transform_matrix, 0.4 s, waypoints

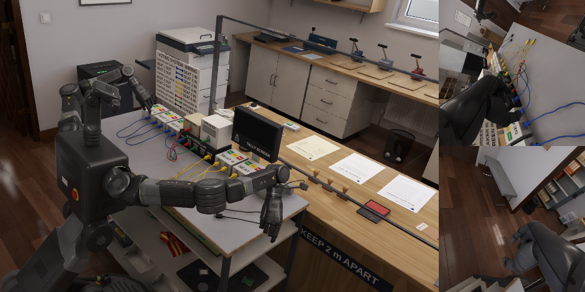R 402 -607 1002, 0 0 -100, -75 -66 0, 22, tips 15 21 124, 15 73 126, 7 43 74, -10 41 66, -22 39 59. L 507 398 1074, 34 0 -94, 0 100 0, 20, tips 15 -22 125, 15 -71 126, 6 -43 74, -10 -40 66, -21 -39 59. Base. Camera -497 -1205 1941, 61 62 -49, 75 -66 9
right matrix: 0.664 -0.748 0.002 0.402 -0.748 -0.664 0.001 -0.607 0.000 -0.002 -1.000 1.002; gripper: 0.022; thumb: 0.015 0.021 0.124; index: 0.015 0.073 0.126; middle: 0.007 0.043 0.074; ring: -0.010 0.041 0.066; little: -0.022 0.039 0.059
left matrix: -0.939 -0.005 0.345 0.507 -0.005 1.000 -0.001 0.398 -0.345 -0.002 -0.939 1.074; gripper: 0.020; thumb: 0.015 -0.022 0.125; index: 0.015 -0.071 0.126; middle: 0.006 -0.043 0.074; ring: -0.010 -0.040 0.066; little: -0.021 -0.039 0.059
base: 0.000 0.000 0.000

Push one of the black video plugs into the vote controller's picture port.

right matrix: 0.665 -0.747 0.003 0.402 -0.747 -0.665 0.002 -0.607 0.000 -0.004 -1.000 0.980; gripper: 0.021; thumb: 0.016 0.021 0.125; index: 0.015 0.072 0.126; little: -0.021 0.039 0.059
left matrix: -0.939 -0.004 0.345 0.507 -0.005 1.000 -0.002 0.398 -0.345 -0.003 -0.939 1.074; thumb: 0.015 -0.022 0.124; index: 0.015 -0.070 0.126
